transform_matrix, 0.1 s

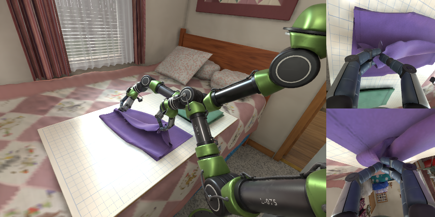R 789 -316 80, 31 66 -68, -83 54 14, 0, tips 0 -4 140, 12 8 144, -12 7 144. L 487 -204 129, 21 -1 -98, 94 -28 21, 0, tips 0 5 140, 12 -7 144, -12 -8 144. Base. Camera 320 386 614, 24 -82 -53, -94 -33 9
right matrix: -0.467 -0.827 0.314 0.789 -0.519 0.544 0.659 -0.316 -0.716 0.144 -0.683 0.080; gripper: 0.000; thumb: 0.000 -0.004 0.140; index: 0.012 0.008 0.144; middle: -0.012 0.007 0.144
left matrix: 0.277 0.937 0.212 0.487 0.960 -0.281 -0.012 -0.204 0.048 0.207 -0.977 0.129; gripper: 0.000; thumb: 0.000 0.005 0.140; index: 0.012 -0.007 0.144; middle: -0.012 -0.008 0.144
base: 0.000 0.000 0.000

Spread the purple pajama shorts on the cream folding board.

right matrix: -0.468 -0.826 0.315 0.781 -0.519 0.545 0.659 -0.333 -0.716 0.145 -0.683 0.070; thumb: 0.000 0.016 0.128; index: 0.012 -0.012 0.134; middle: -0.012 -0.010 0.135
left matrix: 0.294 0.937 0.186 0.477 0.956 -0.290 -0.050 -0.225 0.007 0.193 -0.981 0.110; thumb: 0.000 -0.016 0.128; index: 0.012 0.011 0.134; middle: -0.012 0.013 0.133
